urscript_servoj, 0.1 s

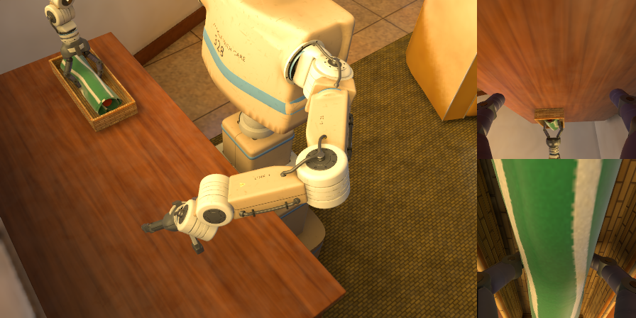R joints 105 58 -126 77 -62 27 -70, 398 -445 35, -1 26 -96, -100 -4 0, 56, tips 0 -36 146, 0 37 146. L joints 103 51 -113 88 -47 38 -41, 439 235 127, 0 -65 -76, 100 0 0, 119, tips 0 68 146, 0 -67 147. Torso joints 518. Base. Camera 627 798 1059, -35 -51 -78, -83 56 0
servoj([1.8248, 1.0051, -2.2039, 1.3475, -1.0825, 0.4677, -1.2300]) # right
rq_move(142) # right
set_thumb([0.000, -0.036, 0.146]) # right
set_index([0.000, 0.037, 0.146]) # right
servoj([1.7986, 0.8914, -1.9673, 1.5436, -0.8205, 0.6612, -0.7144]) # left
rq_move(14) # left
set_thumb([0.000, 0.068, 0.146]) # left
set_index([0.000, -0.067, 0.147]) # left
set_torso([0.518])
set_base([0.000, 0.000, 0.0000])

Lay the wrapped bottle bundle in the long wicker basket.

servoj([1.8308, 1.0060, -2.2039, 1.3497, -1.0884, 0.4688, -1.2305]) # right
rq_move(172) # right
set_thumb([0.000, -0.011, 0.139]) # right
set_index([0.000, -0.002, 0.133]) # right
rq_move(13) # left
set_index([0.000, -0.068, 0.147]) # left
